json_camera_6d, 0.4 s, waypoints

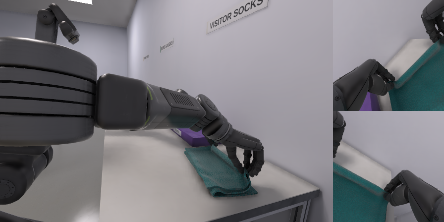R 222 161 461, 23 95 21, 96 -25 10, 1, tips 14 36 124, 20 53 126, 4 51 126, -13 47 122, -27 49 109. L 194 124 653, 24 96 17, -97 23 6, 0, tips 15 -35 125, 26 -49 125, 4 -50 126, -12 -47 121, -27 -49 110. Base. Camera 1109, 4 -98 -18
{"right": {"position": [0.222, 0.161, 0.461], "rotation": [-0.152, -0.183, 0.971, 0.962, -0.255, 0.103], "gripper": 0.001, "thumb": [0.014, 0.036, 0.124], "index": [0.020, 0.053, 0.126], "middle": [0.004, 0.051, 0.126], "ring": [-0.013, 0.047, 0.122], "little": [-0.027, 0.049, 0.109]}, "left": {"position": [0.194, 0.124, 0.653], "rotation": [-0.015, 0.178, -0.984, -0.972, 0.230, 0.056], "gripper": 0.000, "thumb": [0.015, -0.035, 0.125], "index": [0.026, -0.049, 0.125], "middle": [0.004, -0.050, 0.126], "ring": [-0.012, -0.047, 0.121], "little": [-0.027, -0.049, 0.110]}, "base": [0.000, 0.000, 0.000]}

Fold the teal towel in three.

{"right": {"position": [0.232, 0.186, 0.467], "rotation": [-0.140, -0.186, 0.973, 0.952, -0.294, 0.081], "gripper": 0.000, "thumb": [0.016, 0.037, 0.122], "index": [0.021, 0.058, 0.125], "middle": [0.004, 0.059, 0.125], "ring": [-0.013, 0.059, 0.123], "little": [-0.029, 0.062, 0.110]}, "left": {"position": [0.204, 0.151, 0.659], "rotation": [-0.027, 0.177, -0.984, -0.961, 0.266, 0.074], "gripper": 0.000, "thumb": [0.015, -0.038, 0.123], "index": [0.021, -0.055, 0.125], "middle": [0.004, -0.059, 0.125], "ring": [-0.013, -0.062, 0.122], "little": [-0.029, -0.059, 0.111]}, "base": [0.000, 0.000, 0.000]}
